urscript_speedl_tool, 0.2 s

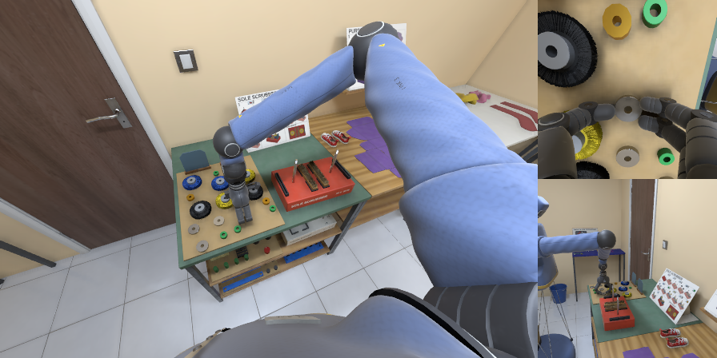R -114 675 433, -1 100 0, 33 0 -94, 34, tips 0 -29 159, 15 27 160, -15 27 160. Head -12 47. Camera 1452, 0 73 68, 100 0 0

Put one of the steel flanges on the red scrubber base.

speedl(in_tool([0.004, 0.001, -0.084, 0.00, 0.00, 0.00]), a=5)
rq_move(224)
set_thumb([0.000, 0.004, -0.001])
set_index([0.000, -0.007, -0.001])
set_middle([0.000, -0.011, -0.002])
set_head([0.00, 0.00])
